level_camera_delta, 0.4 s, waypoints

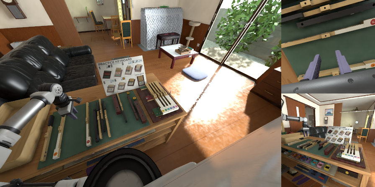R -425 535 322, 1 100 0, 36 0 -93, 38. Base. Camera 658, 0 72 69, 100 0 0

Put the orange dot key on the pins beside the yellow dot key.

R386521454500500501500 B500500500
